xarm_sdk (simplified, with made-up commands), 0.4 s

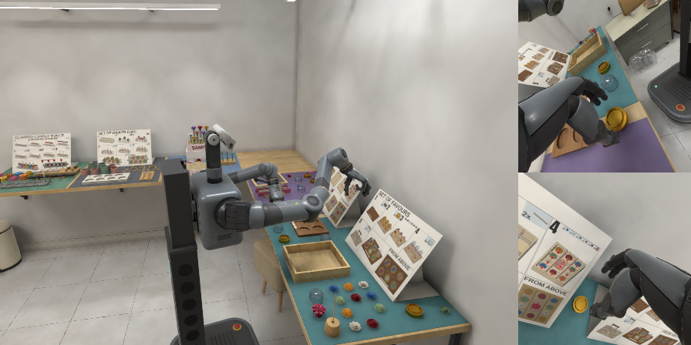R 738 -26 211, 0 -1 -100, 94 -34 0, 68, tips 17 5 123, 27 89 125, 6 89 125, -13 40 67. L 413 223 60, 0 0 -100, -1 100 0, 68, tips 17 -4 124, 27 -89 124, 6 -89 124, -13 -40 67. Base. Camera -200 -1238 871, 32 88 -35, 94 -34 -1
right.set_servo_cartesian([737.8, -25.8, 211.3, 179.9, 0.7, 70.1])
right.set_gripper_position(602)
right.move_thumb(16.9, 4.5, 123.3)
right.move_index(27.4, 89.0, 124.9)
right.move_middle(5.6, 89.0, 124.6)
right.move_ring(-13.1, 40.2, 66.6)
left.set_servo_cartesian([413.1, 223.3, 60.2, -179.9, 0.2, -179.4])
left.set_gripper_position(603)
left.move_thumb(16.6, -4.4, 123.6)
left.move_index(27.4, -89.0, 124.2)
left.move_middle(5.6, -88.9, 124.4)
left.move_ring(-13.1, -40.2, 66.6)
base.move(0.0, 0.0, 0.0)

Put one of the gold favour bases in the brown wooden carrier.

right.set_servo_cartesian([739.8, -43.8, 118.6, 179.8, 0.7, 70.1])
right.set_gripper_position(605)
right.move_thumb(17.1, 4.0, 123.5)
right.move_index(27.2, 89.2, 124.9)
right.move_middle(5.6, 89.5, 124.6)
right.move_ring(-13.1, 40.2, 66.7)
left.set_servo_cartesian([413.1, 223.6, 60.0, -179.9, 0.2, -179.4])
left.set_gripper_position(604)
left.move_thumb(16.5, -4.1, 123.1)
left.move_index(27.1, -89.1, 124.2)
left.move_middle(5.6, -89.3, 124.1)
left.move_ring(-13.1, -40.1, 66.0)
